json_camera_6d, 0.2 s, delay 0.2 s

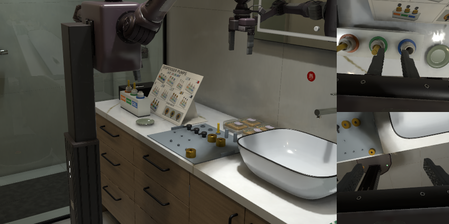R 282 -247 1658, 0 96 29, 44 26 -86, 110. L -179 -194 2477, 16 91 37, 50 25 -83, 30. Base. Camera 746, 0 -96 -29
{"right": {"position": [0.282, -0.247, 1.658], "rotation": [0.900, -0.124, 0.418, 0.436, 0.262, -0.861], "gripper": 0.110}, "left": {"position": [-0.179, -0.194, 2.477], "rotation": [0.853, -0.318, 0.414, 0.497, 0.254, -0.830], "gripper": 0.030}, "base": [0.000, 0.000, 0.000]}

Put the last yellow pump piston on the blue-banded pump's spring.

{"right": {"position": [0.283, -0.246, 1.658], "rotation": [0.900, -0.124, 0.419, 0.437, 0.263, -0.860], "gripper": 0.110}, "left": {"position": [-0.122, -0.154, 2.409], "rotation": [0.864, -0.318, 0.389, 0.474, 0.257, -0.842], "gripper": 0.030}, "base": [0.000, 0.000, 0.000]}
